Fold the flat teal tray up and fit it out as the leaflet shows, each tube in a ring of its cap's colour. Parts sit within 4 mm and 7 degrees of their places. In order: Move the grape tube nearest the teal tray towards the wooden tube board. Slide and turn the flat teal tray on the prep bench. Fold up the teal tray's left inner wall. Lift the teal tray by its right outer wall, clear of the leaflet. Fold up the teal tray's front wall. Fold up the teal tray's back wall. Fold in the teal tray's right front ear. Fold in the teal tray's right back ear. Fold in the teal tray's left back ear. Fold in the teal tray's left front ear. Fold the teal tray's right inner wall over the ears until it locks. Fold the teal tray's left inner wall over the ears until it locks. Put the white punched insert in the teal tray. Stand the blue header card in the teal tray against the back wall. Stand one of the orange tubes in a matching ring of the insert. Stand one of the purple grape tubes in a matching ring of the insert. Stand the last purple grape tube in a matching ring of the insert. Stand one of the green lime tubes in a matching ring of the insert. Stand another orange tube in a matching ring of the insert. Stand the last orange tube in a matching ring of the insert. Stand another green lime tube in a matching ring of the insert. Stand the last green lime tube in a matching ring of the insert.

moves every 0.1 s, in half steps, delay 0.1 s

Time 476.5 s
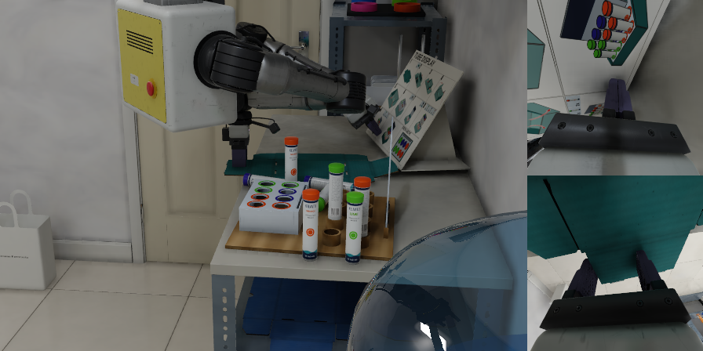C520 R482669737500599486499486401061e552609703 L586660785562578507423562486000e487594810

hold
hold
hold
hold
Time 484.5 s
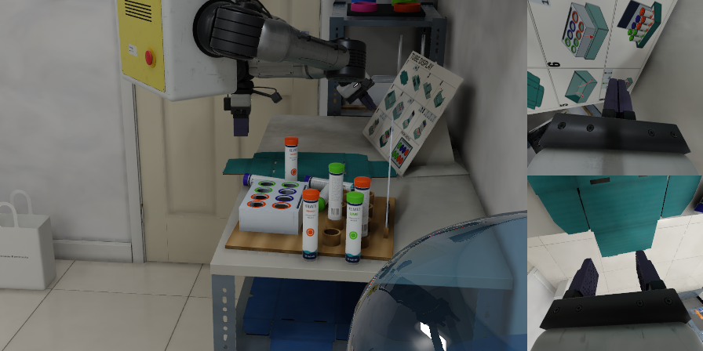C520 R483646742500599485499485401060e551587704 L581638785562578509423562486000e483573814

R500494500
hold
hold
hold
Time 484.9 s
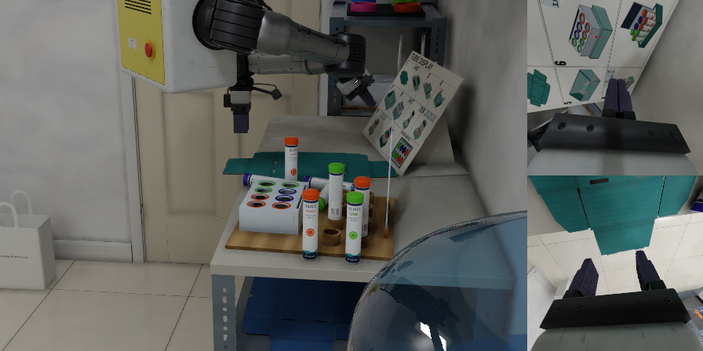C520 R483646742500599485499485401060e551586704 L581637785562578508423562486000e484572814

hold
L500500500
hold
hold
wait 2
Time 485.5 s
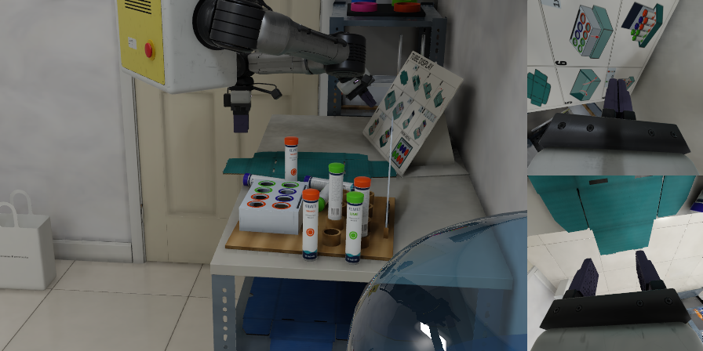C520 R483645742500599485499485401060e551586704 L581637785562578509423562486000e484572814

hold
hold
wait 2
R522500499 L477500502
R549500497 L452502505
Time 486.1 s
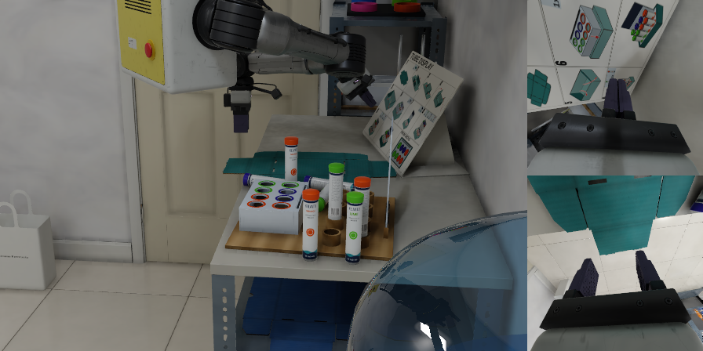C520 R485646742500599485499485401060e552585703 L579637785562578509423562486000e482571815

R576502495 L428504510
R593504494 L410506512
R605504494 L398506512
R606502495 L394506512
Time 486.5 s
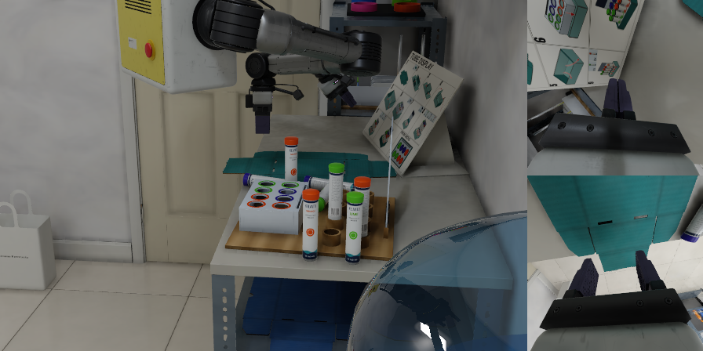C520 R504646741500599485499485401060e562583692 L561638788562578509423562486000e468572824

R607502494e540476443 L394506512
R609504495e535474447 L393508514
R607508498 L393508514
R600510501 L394510512
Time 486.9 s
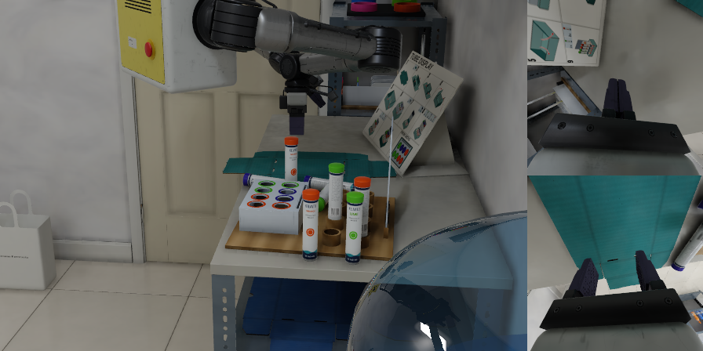C520 R528647739499599485499485401060e569578680 L538639791562578509423562486000e448573832

R581510506501496498500 L393512509e408496519
R561510507500492496494 L398516505500500500506e413500512
R545508507501480491500 L410520501
R536506506501470487489 L423524495500502500517
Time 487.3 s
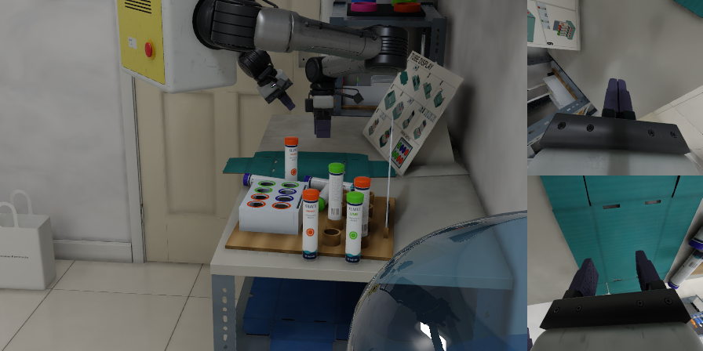C520 R542649741504599485506485401060e571577676 L516643792562578509423563486000e429574835

R534506507502466485500 L438526490499506497500
R534508507502466485486 L449526487500510493531
R532508508500466486500 L456526487501510491500
R531506510500466486495e499484509 L460528485503510492527
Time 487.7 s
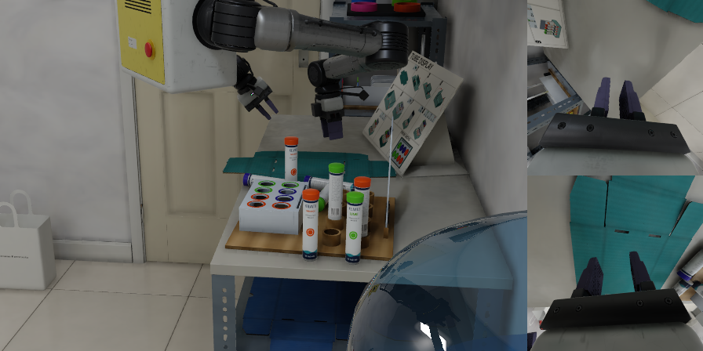C520 R550651742518598489529484406044e571575678 L504648789566575505425566490027e417577834

R533508511502466485500e500482507 L462532481503510492500
R534508509502466485495 L464534478501510491524
R531508510502466485500 L467536477500510493500
R530510512501466487495 L468538476500510493521
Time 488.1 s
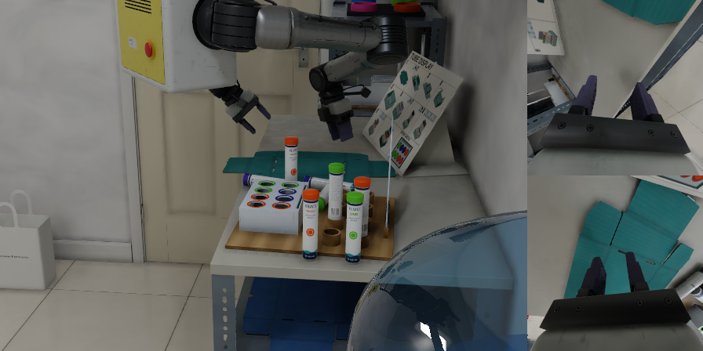C520 R557653744530595496550481416034e571572679 L496655785570571501429570497060e411582832

R532510513501466487500 L470538477501510491500
R532510513502466485495 L469538474503510492520
R530510512502466485500 L471534470503510492500
R529510513502466485495e500490504 L475530468500510493511
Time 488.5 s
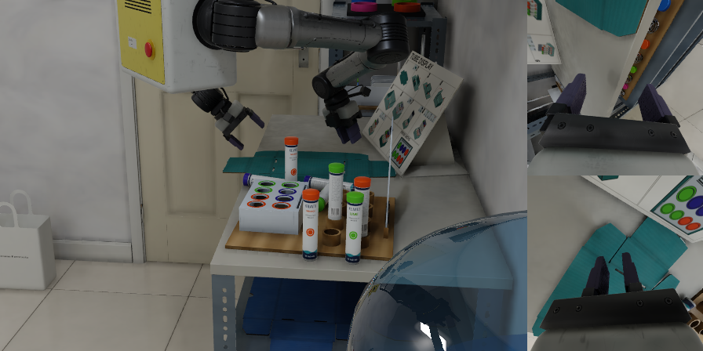C520 R563655747540591507568475431024e571571679 L489663779574567496433574503089e407588830

R531510515502464485500 L479524461500508493500
R530508516501464487495 L482518453
R529510513500466486500 L486512447501502498500e518532490
R530510512501466484495 L489508442e525534490
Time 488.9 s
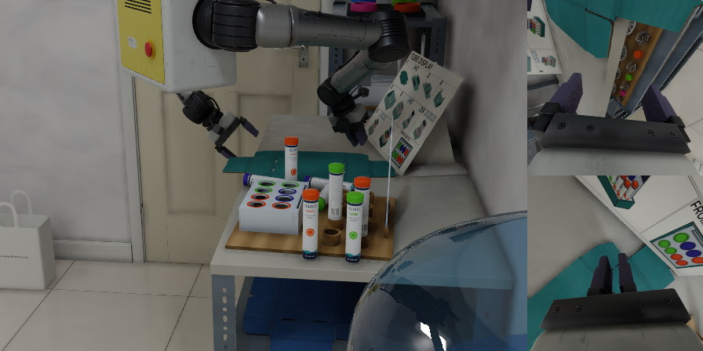C520 R570657750546587519581467451014e572570679 L485668769576564493436577505094e408594827

R528510515502466485500 L493502439
R529510513501466487500e505518480 L494500437
R528510512501466487500e506524475 L495500436
R528510512501466487492 L496502439
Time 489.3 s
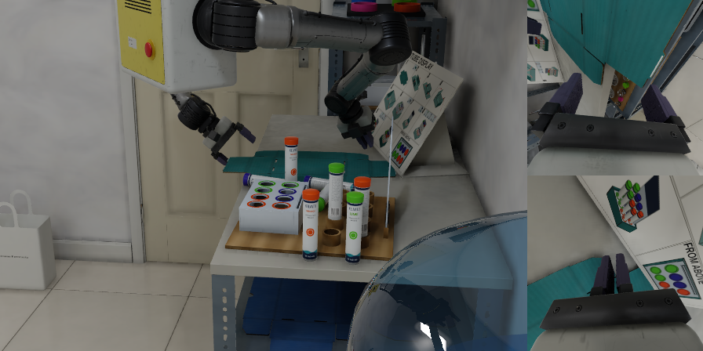C520 R576659753549581532587459472008e572573676 L484668756576564493436577506094e413603824

R525508513503468488500e503512488 L496500446
R521508511502474489500e504520479 L497500458
R513504506501486494500e502518485 L498500477
L498500492
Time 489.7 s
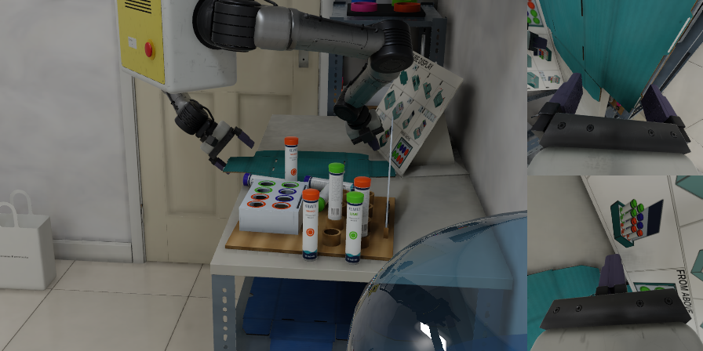C520 R581661755548577541587452488000e573576673 L483668747576564493436577506094e417609820

hold
hold
hold
hold
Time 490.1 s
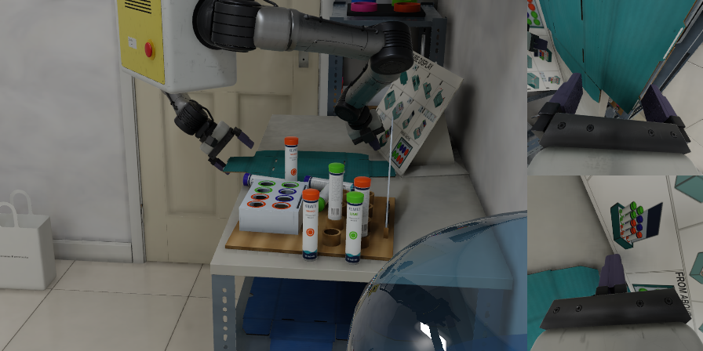C520 R581661755548577542587452488000e573576672 L483668747576564493436577506094e417610820

hold
hold
hold
hold
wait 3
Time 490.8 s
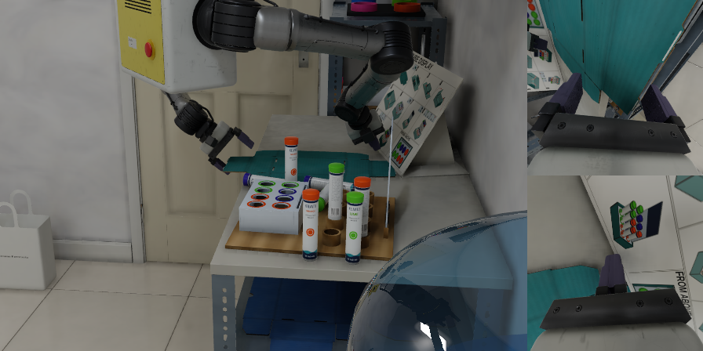C520 R581661755548577542587452488000e573576672 L483668747576564493436577506094e417610820

hold
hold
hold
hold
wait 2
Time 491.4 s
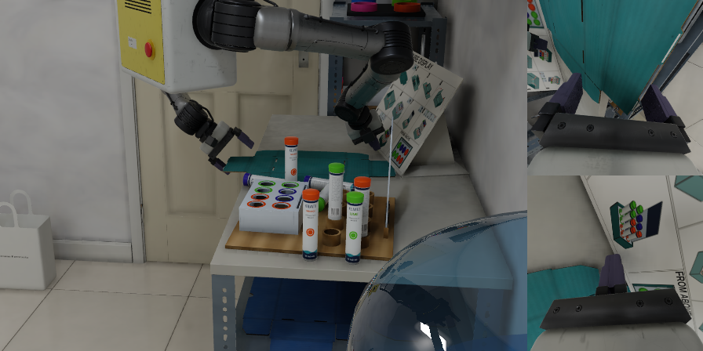C520 R581661755548577542587452488000e573576672 L483668747576564493436577506094e417609820

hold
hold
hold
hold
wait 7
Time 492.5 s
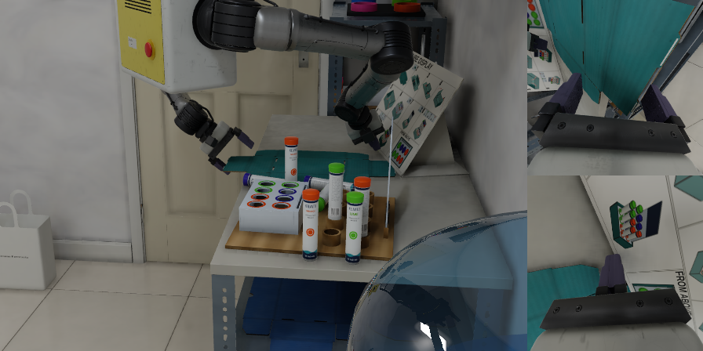C520 R581661755548577542587452488000e573576672 L483668747576564493436577506094e417610820

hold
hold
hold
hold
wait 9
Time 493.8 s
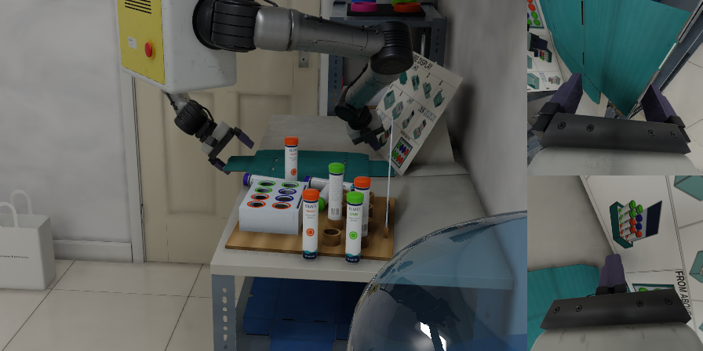C520 R581661755548577542587452488000e573576672 L483668747576564493436577506094e417610820

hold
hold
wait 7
L507504493500506500486
L511508486500512500471
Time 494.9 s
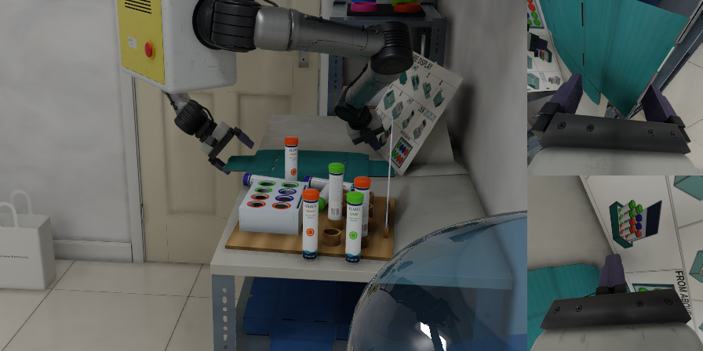C520 R581661755548577542587452488000e573576672 L483668747576564493436577506094e417610820

hold
L502500497
hold
hold
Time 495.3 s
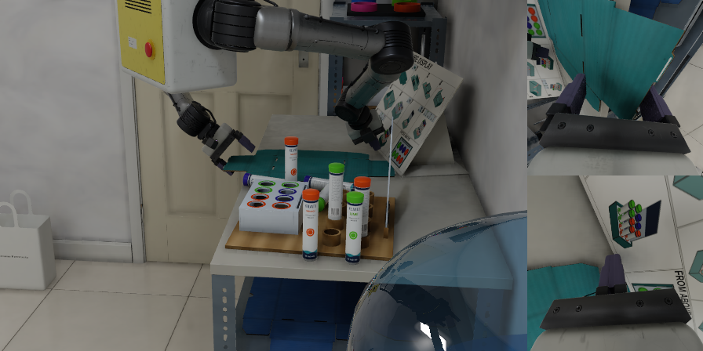C520 R581661755548577542587452488000e573576672 L484669745576564489436577509075e419610820

L502500501
L502500501500500500485
hold
hold
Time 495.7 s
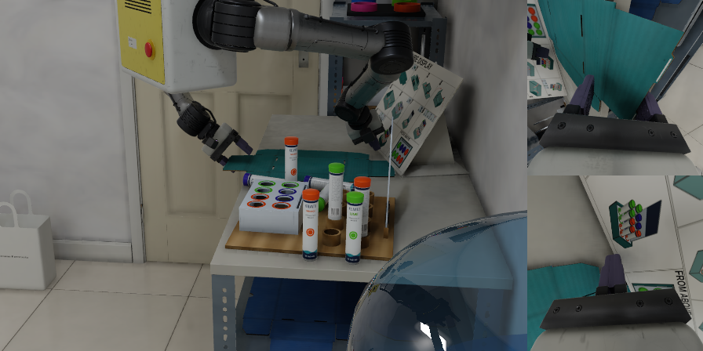C520 R581661755548577542587452488000e573576672 L484669745576564489436577509052e419610820

hold
L503498499500500500485
hold
hold
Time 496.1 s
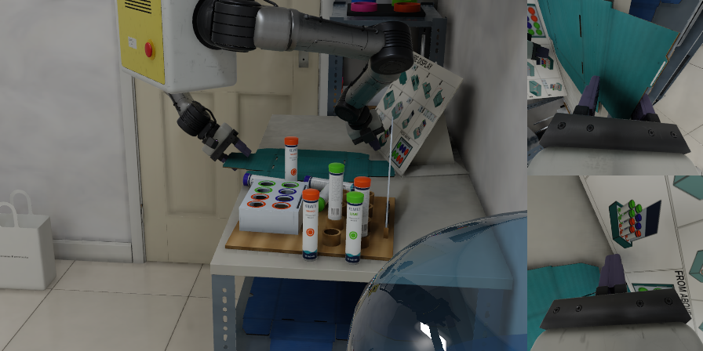C520 R581661755548577542587452488000e573576672 L484669745576564489436577509037e419610820

hold
L503500499500500500486
hold
hold
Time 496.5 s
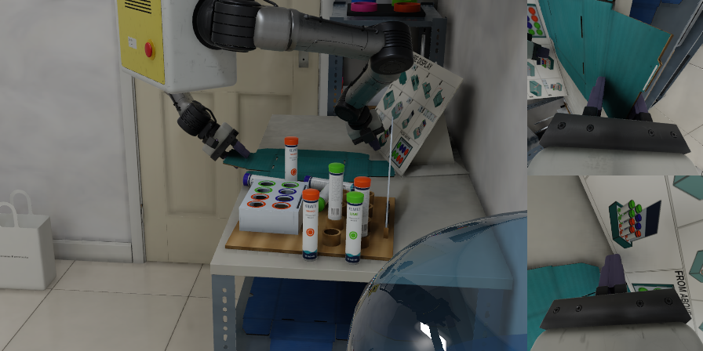C520 R581661755548577542587452488000e573576672 L485669745576564489437577509023e419610820

L500500500500500500497
L500500500499500502490
R506500501 L500500500499500502490
R512500503500498500500 L500504500501500503493
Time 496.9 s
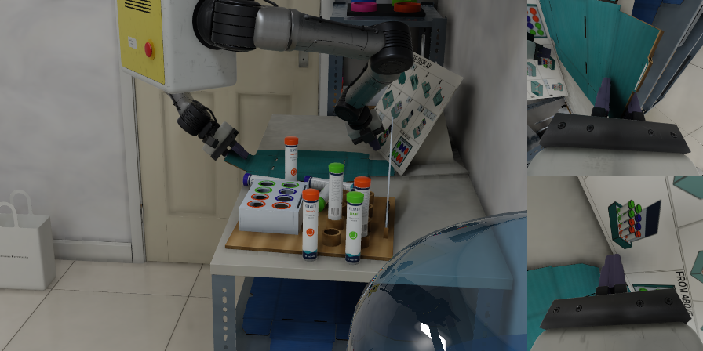C520 R581661755548577542587452488000e573576672 L485668745576564489437577509013e419610820

R515500502 L500504500501500503494
R515500502 L501506498
R513500501 L501504498
R512500503 L503500499
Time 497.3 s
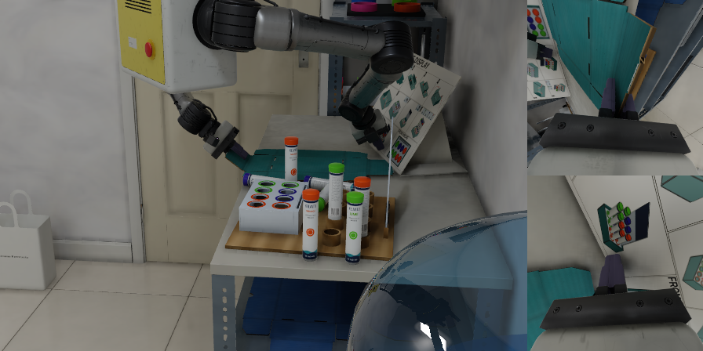C520 R584661756548577542587452489000e573576673 L486667745577563489437577509005e419610820

R518500502501498498500 L503498499498500503495
R520500503 L503498499
hold
L497500498
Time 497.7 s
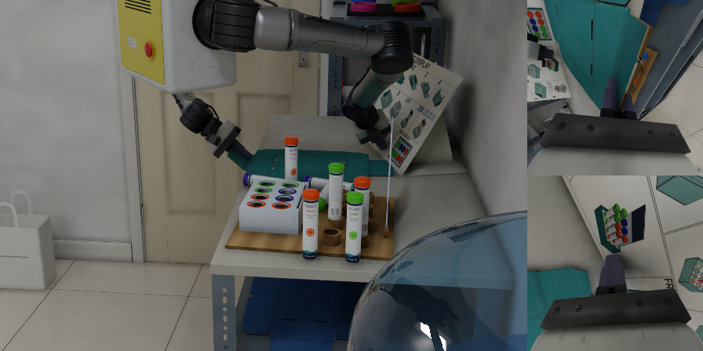C520 R586661757547577543588453490000e573576672 L487666745577563489437577510003e420609820

hold
hold
hold
hold
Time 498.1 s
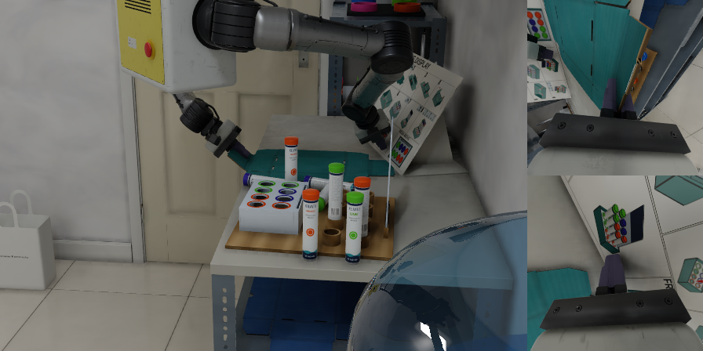C520 R586661757547577543588453490000e573575672 L487666745576564489437577510003e421609820

L498502499499498502500
hold
hold
hold
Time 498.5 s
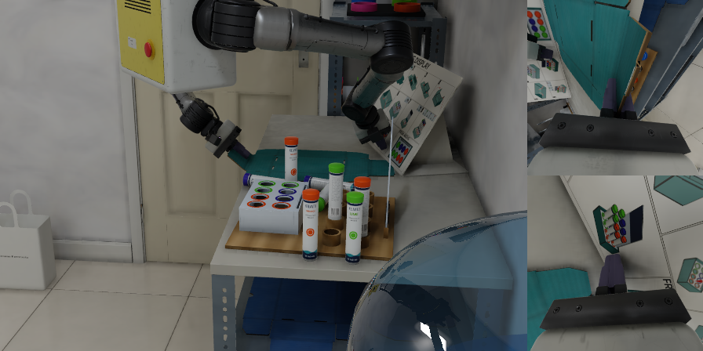C520 R586661757547577543587453490000e573575672 L487666745577563489437577510003e421610820

L497500498
hold
hold
hold
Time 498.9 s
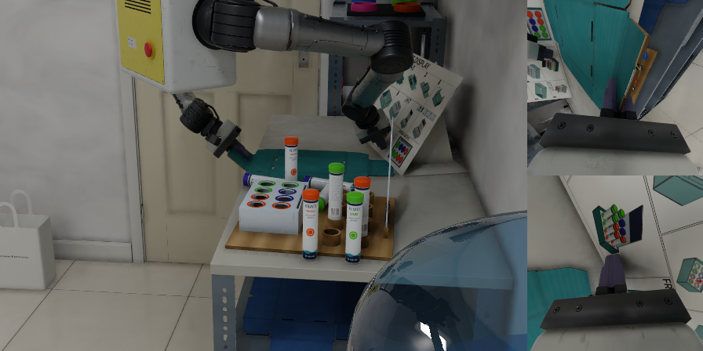C520 R586661757547577543587453490000e573575672 L487666745576564489437577510003e421610820

hold
hold
hold
hold
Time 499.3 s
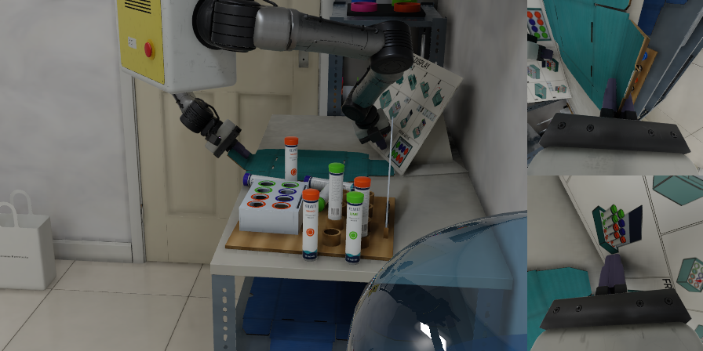C520 R586661757547577543587453490000e573575672 L487666745576564489437577510003e421610820

hold
hold
hold
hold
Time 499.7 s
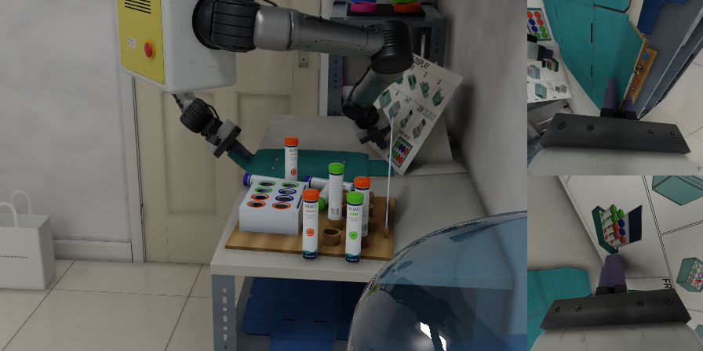C520 R586661757547577543587453490000e573575672 L487666745576564489437577510003e421610820

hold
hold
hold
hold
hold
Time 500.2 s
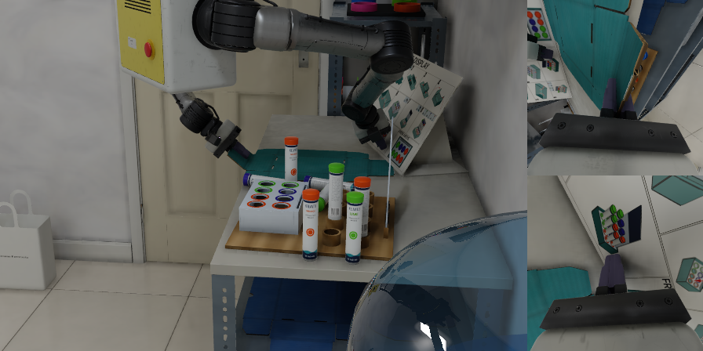C520 R586661757547577543587453490000e573575672 L487666745576564489437577511003e421610820

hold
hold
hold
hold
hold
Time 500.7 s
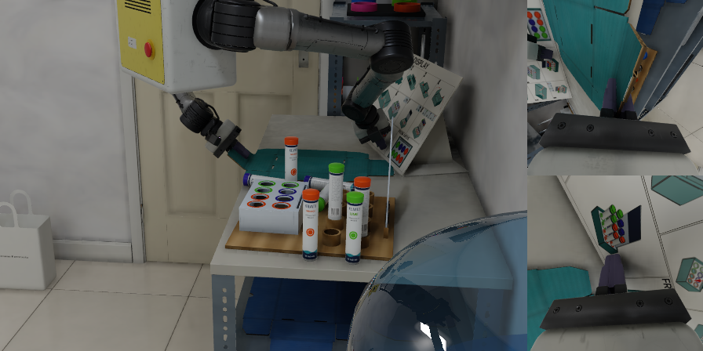C520 R585661757547577543587453490000e573575672 L487666745576564489437577511003e421610820

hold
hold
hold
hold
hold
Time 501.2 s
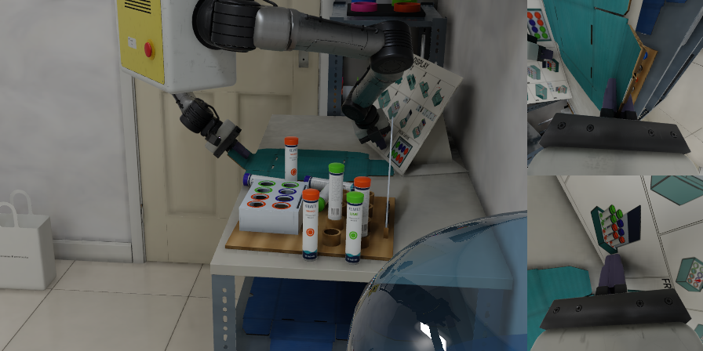C520 R585661757547577543588453490000e573575672 L487666745576564489437577511003e421610820

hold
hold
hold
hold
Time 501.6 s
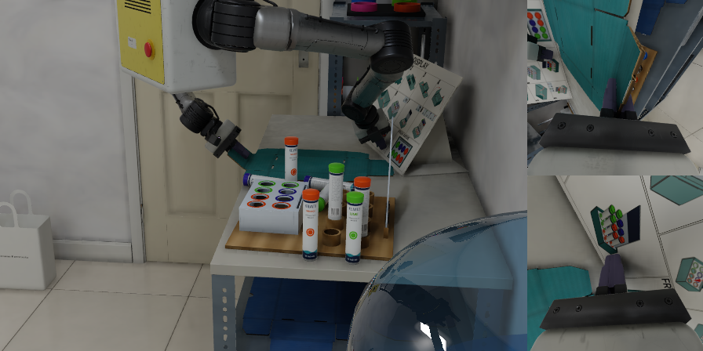C520 R585661757547577543587453490000e573575672 L487666745576564489437577511003e421610820

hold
L494500499
R514504500 L491500499
L488502497
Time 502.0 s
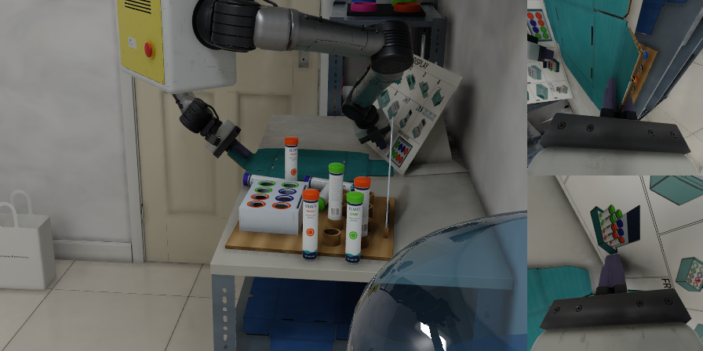C520 R585661757547577543588453490000e573575672 L487666745577563489438578511003e420610820

R515504498 L485502498
R517504499 L483502497
L482502498
L479504499
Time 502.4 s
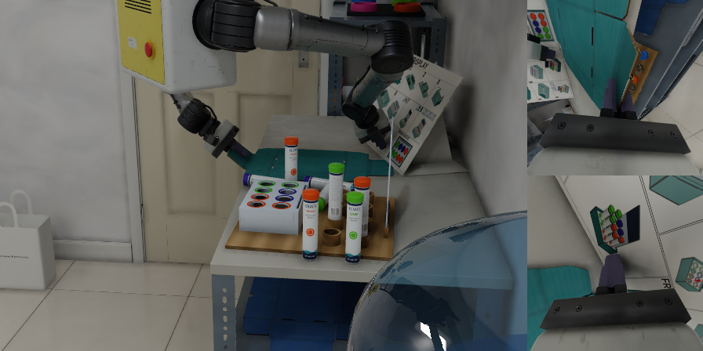C520 R585661757546577543588453490000e573575672 L486666744577562489439578510003e419610820

R520506498 L479506499
hold
hold
hold
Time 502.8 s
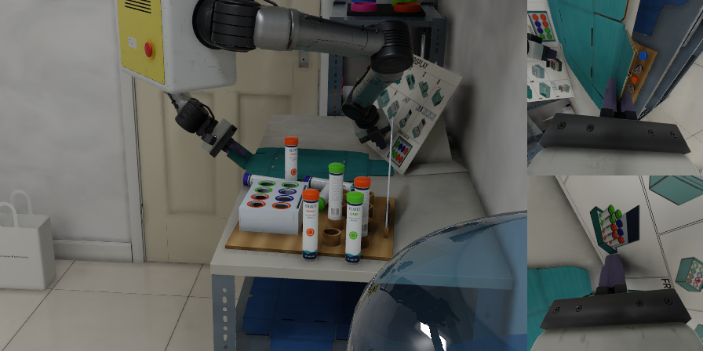C520 R585661757546577543588453490000e573575673 L484665744579561489440579511003e417610820

hold
hold
hold
hold
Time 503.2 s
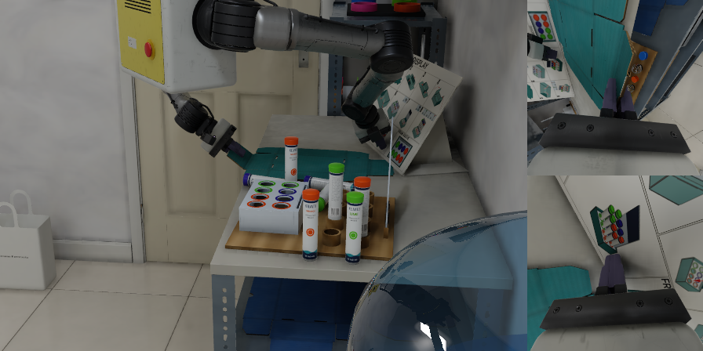C520 R586661757546577543588453490000e573575673 L484665744578561489440579510003e417610820

hold
hold
hold
hold
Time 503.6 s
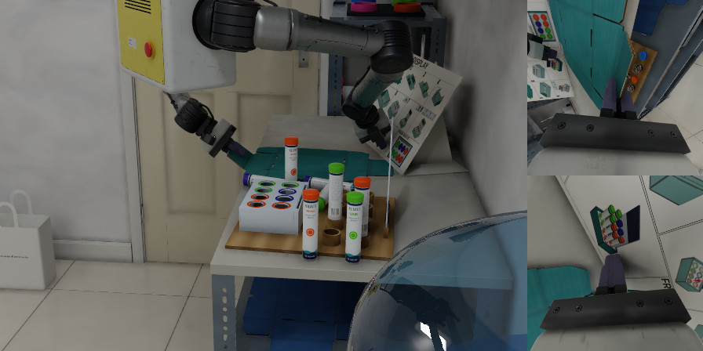C520 R586661757546577543588453490000e573575673 L484665744578561489440579511003e417610820

hold
hold
hold
hold
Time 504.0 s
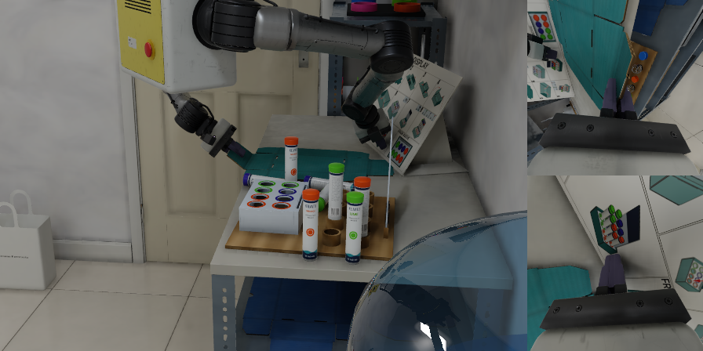C520 R586661757546577543588453490000e573575673 L484665744578561489439579511003e417610820

hold
hold
hold
hold
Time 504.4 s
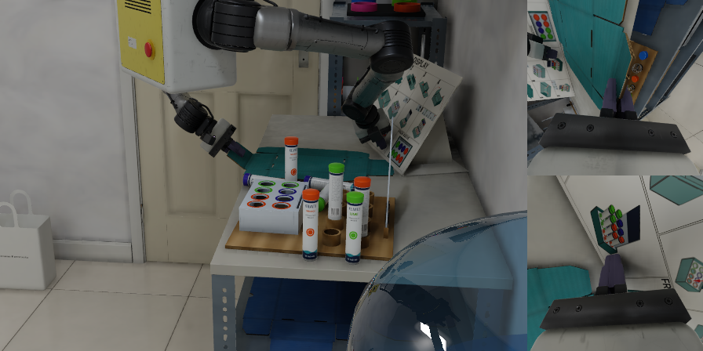C520 R586661757546577543588453490000e573575673 L484665744578561489440579511003e417610820

L490512501
L487512502
R518506497 L486512500
L484512499e502496504
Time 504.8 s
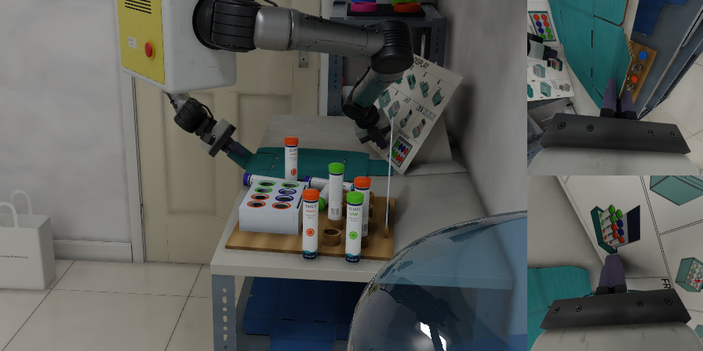C520 R586661757546577543588453490000e573575673 L484665744578561489440579511003e417609820

R519506495 L484512499
R521506497 L484514499
hold
hold
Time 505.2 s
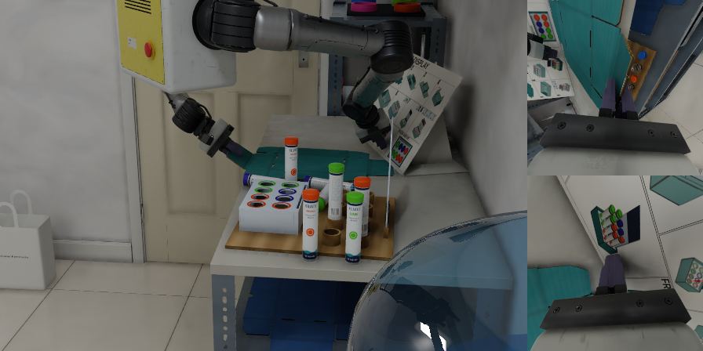C520 R586661757546577543588453490000e573575672 L482665744578561490440579511006e417609820

hold
hold
hold
hold
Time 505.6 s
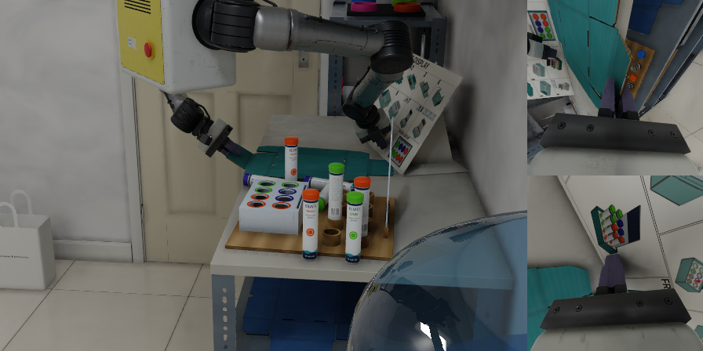C520 R586661757546577543588453490000e573575672 L481665744578562490439579511007e417609820

hold
hold
hold
hold
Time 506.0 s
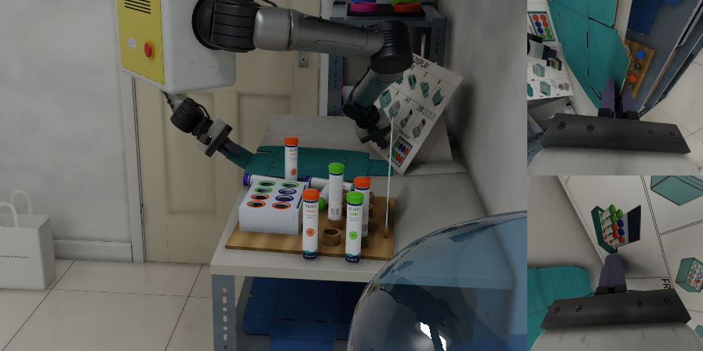C520 R586661757546577543588453490000e573575672 L481665744578562490439579511007e416609820

L500512500
hold
hold
hold
